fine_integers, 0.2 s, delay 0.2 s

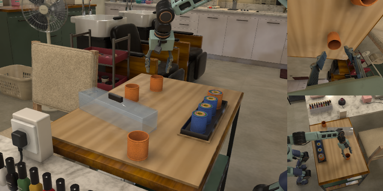R 674 -186 111, 21 -40 -89, 87 49 -1, 73. Base. Camera 231 885 443, 40 -84 -37, -90 -44 4
67434,-18640,11056,13700,23522,-3379,7317,0,0,0

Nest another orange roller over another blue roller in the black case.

67634,-18653,10556,13605,23466,-3360,7316,-2,0,0
